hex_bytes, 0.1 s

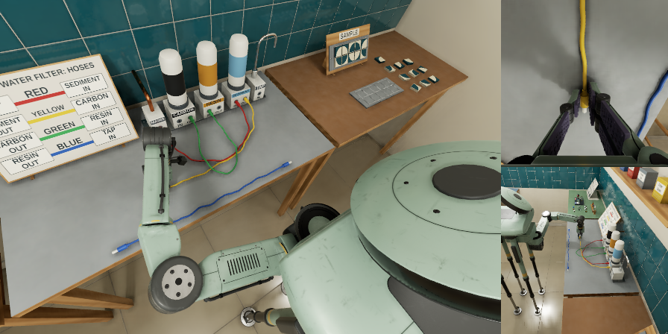R -232 745 375, -15 98 -10, 52 -1 -85, 13. Base. Camera 1616, 9 83 55, 99 -11 0

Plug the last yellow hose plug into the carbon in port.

7EB80078280580B82AFFF800800800
